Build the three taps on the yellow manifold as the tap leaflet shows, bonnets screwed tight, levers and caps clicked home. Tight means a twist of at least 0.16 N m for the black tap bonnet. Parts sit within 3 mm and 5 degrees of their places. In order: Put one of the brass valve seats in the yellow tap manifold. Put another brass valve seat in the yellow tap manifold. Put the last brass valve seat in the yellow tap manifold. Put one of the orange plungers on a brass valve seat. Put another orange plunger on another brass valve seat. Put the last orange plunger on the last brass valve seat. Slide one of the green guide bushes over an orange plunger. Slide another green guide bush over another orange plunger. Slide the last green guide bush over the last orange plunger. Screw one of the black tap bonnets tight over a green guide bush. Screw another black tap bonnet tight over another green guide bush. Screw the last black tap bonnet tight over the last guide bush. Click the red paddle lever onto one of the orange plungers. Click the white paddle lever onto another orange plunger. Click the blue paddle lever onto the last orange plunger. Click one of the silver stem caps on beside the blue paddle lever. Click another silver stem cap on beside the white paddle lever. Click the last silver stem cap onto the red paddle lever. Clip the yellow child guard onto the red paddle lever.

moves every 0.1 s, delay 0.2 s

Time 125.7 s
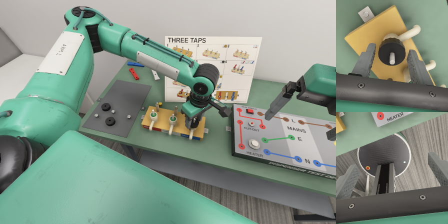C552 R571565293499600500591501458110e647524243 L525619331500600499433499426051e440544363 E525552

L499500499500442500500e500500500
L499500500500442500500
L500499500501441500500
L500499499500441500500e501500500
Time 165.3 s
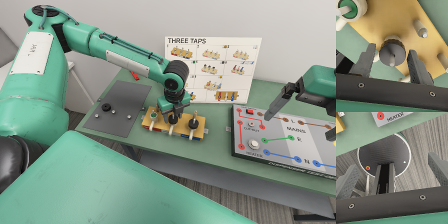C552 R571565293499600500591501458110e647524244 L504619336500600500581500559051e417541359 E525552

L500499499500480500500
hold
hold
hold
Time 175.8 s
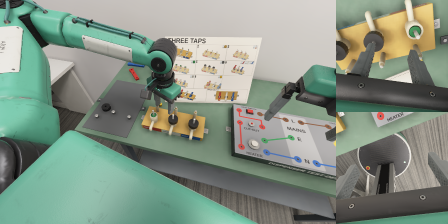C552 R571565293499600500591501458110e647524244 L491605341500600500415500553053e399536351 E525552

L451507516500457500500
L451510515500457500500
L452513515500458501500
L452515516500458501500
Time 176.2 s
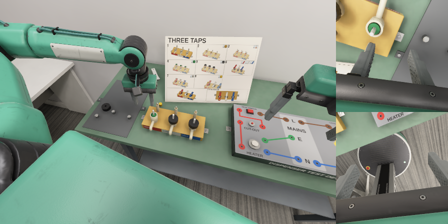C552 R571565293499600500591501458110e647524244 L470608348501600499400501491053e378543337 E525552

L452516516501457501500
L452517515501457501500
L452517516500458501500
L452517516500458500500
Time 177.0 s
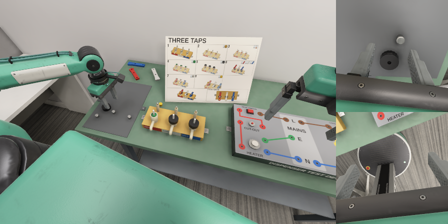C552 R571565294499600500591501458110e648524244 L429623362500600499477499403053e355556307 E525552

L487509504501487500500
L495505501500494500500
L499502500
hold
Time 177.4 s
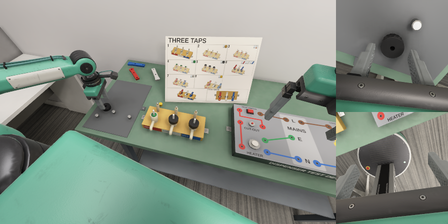C552 R571565294499600500591501458110e648524244 L422627364500600500501500400053e353557304 E525552

hold
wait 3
L501498498
hold
hold
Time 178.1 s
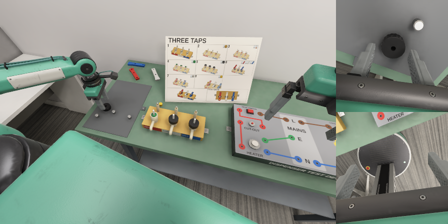C552 R571565294499600500591501458110e648524244 L422627364500600500501500400053e353557304 E525552

L501500499
L501503498
L501507498
L501510498
L500511498
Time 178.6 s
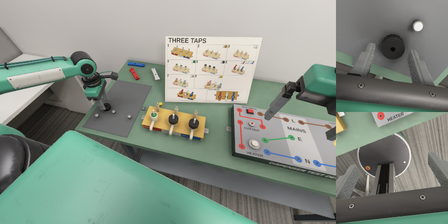C552 R571565294499600500591501458110e648524244 L422629364500600500501500400053e353557304 E525552

L500508498
L500504498
L501501499
hold
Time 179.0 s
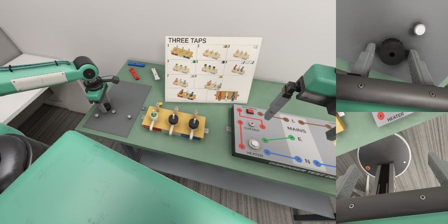C552 R571565294499600500591501458110e648524244 L422633364500600500500500400053e354556305 E525552

hold
L500499499500500500482
hold
hold
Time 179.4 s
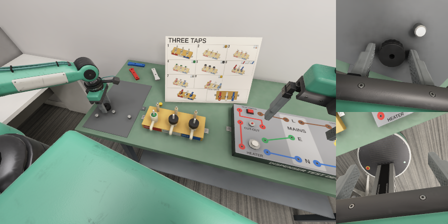C552 R571565294499600500591501458110e648524244 L422633364500600500500500400051e354556305 E525552

hold
hold
L500499498500500500490
hold
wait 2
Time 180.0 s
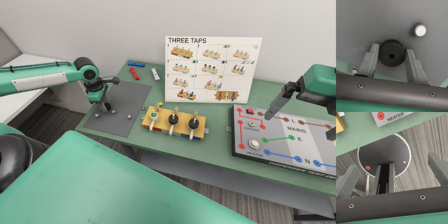C552 R571565294499600500591501458110e648524244 L422633364500600500500500400041e354556305 E525552

L502493499501499500500
L504487498501496500500
L510481495500487501500
L517478492499478501500
L527476490500467500500
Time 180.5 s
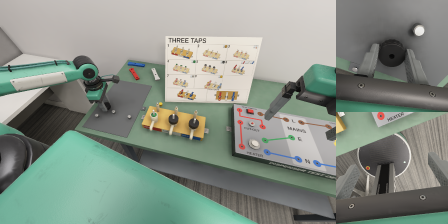C552 R571565294499600500591501458110e648524244 L423630364500600500506500400041e354556305 E525552

L534476487500457500500
L539476484500451500500
L541477484500449500500
L542479484500449500500
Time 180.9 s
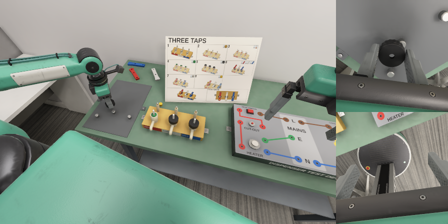C552 R571565294499600500591501458110e648524244 L436620359500600500556500417041e358555313 E525552

Re500500500 L542480483499449500500e524487534
L542482483499449500500
L542483484500449500500
L542486483500448500500
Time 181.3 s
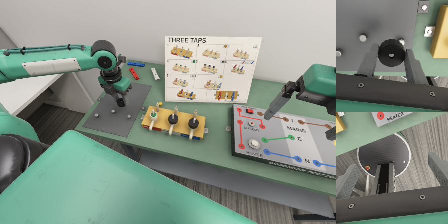C552 R571565294499600500591501458110e647524244 L454611353500600500597500478041e367550327 E525552

L541488484500449500500e536486533
L540491485500450500500e537485531
L537494485501452500500e535486527
L530498488501460500500
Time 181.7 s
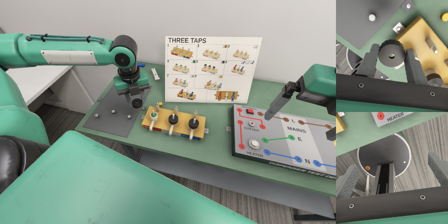C552 R571565293499600500591501458110e647524244 L472606346499600500586501550041e382544341 E525552

L521502491500471500500
L511509495500483499500
L504514497500492499500
L501510498
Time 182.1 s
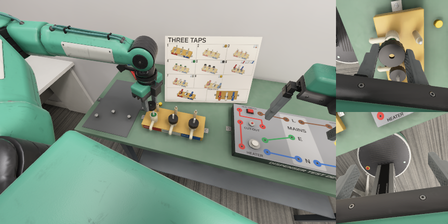C552 R571565293499600500591501458110e647524243 L483606342499600500550501587041e391542348 E525552

hold
hold
hold
hold
hold
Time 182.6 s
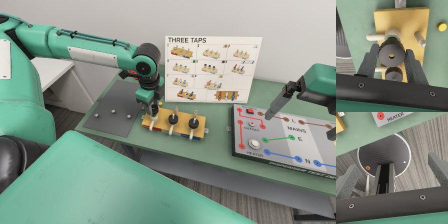C552 R571565293499600500591501458110e647524243 L484610342500600500546500589041e392543348 E525552

L499500500
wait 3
L499500499
L498501499
L498503499
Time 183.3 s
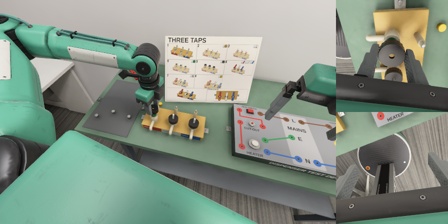C552 R571565293499600500591501458110e647524243 L484610342500600500546500589041e392543348 E525552

L499504499
L500504499
L500504499
L500505499
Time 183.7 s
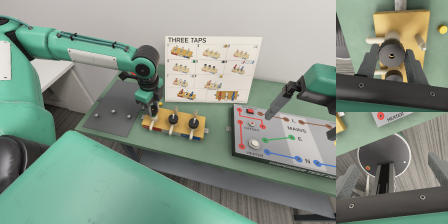C552 R571565293499600500591501458110e647524243 L483612342500600500546500589041e391544348 E525552

L500505499
L500505499
L500505499
L500504498
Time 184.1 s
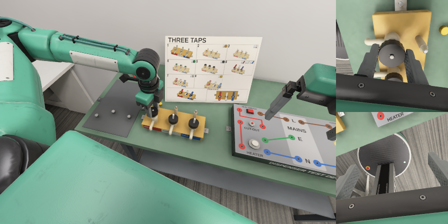C552 R571565293499600500591501458110e647524243 L483614342500600500546500589041e392545348 E525552

L500504499
L500505499
L500505499
L500499499
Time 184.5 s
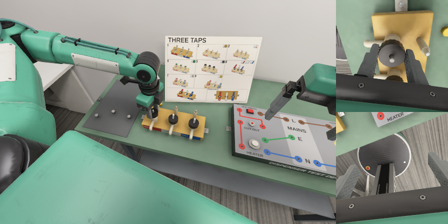C552 R571565293499600500591501458110e647524243 L483617342500600500546500589041e392546348 E525552

hold
hold
hold
hold
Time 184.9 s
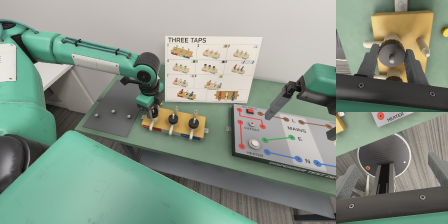C552 R571565293499600500591501458110e647524243 L483617342500600500546500589041e392546348 E525552

hold
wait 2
L500498499
hold
hold
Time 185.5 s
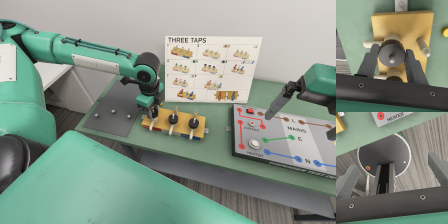C552 R571565293499600500591501458110e647524243 L483616342500600500546500589041e392546348 E525552

L500500499
L500502499
L500503499
L500499499
hold
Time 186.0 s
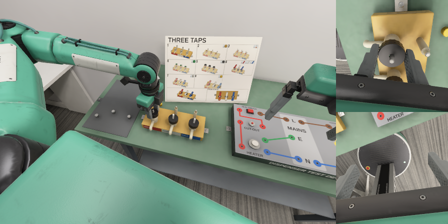C552 R571565293499600500591501458110e647524244 L483617342500600500546500589041e392547348 E525552

hold
hold
hold
hold
hold
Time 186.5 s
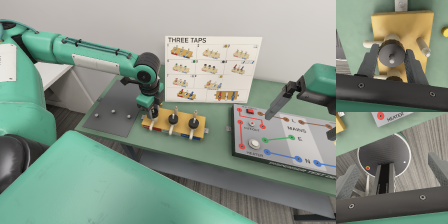C552 R571565293499600500591501458110e647524243 L483617342500600500546500589041e392546348 E525552

hold
L499498499
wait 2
L500500499
L500502499
L500503499
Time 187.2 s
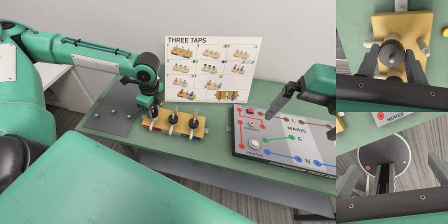C552 R571565293499600500591501458110e647524243 L483616342500600500546500589041e392546348 E525552

L500499499
hold
hold
hold
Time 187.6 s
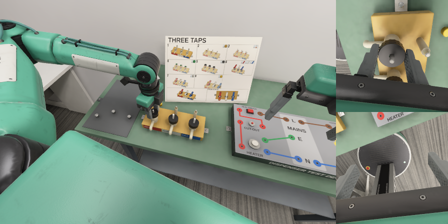C552 R571565293499600500591501458110e647524243 L483617342500600500546500589041e392546348 E525552

hold
hold
hold
L500499499502500502500
L500498499503500503500
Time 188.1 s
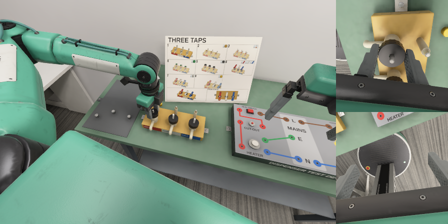C552 R571565293499600500591501458110e647524243 L483617342500600500546500589041e392546348 E525552

hold
hold
L499501499
L499502499
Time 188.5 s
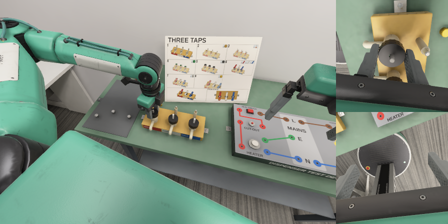C552 R571565293499600500591501458110e647524243 L483616342497600502546499589041e394546349 E525552

L500503499
L500504499
L500499499
hold
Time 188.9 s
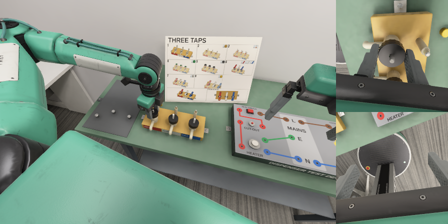C552 R571565293499600500591501458110e647524244 L483617342498600503546499589041e394546350 E525552

hold
hold
hold
hold
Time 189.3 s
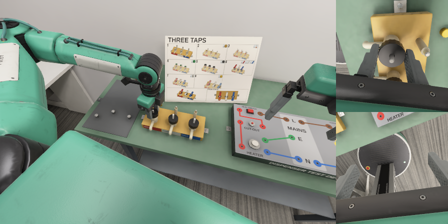C552 R571565293499600500591501458110e647524243 L483617342497600502546499589041e394546349 E525552

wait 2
L501498499
hold
L500499499
L500501499
L500503499
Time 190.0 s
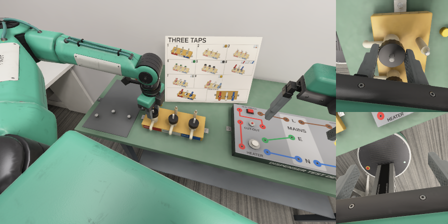C552 R571565293499600500591501458110e647524243 L484616342497600502546499589041e394546349 E525552

L500503499
L500502499
hold
L500500499
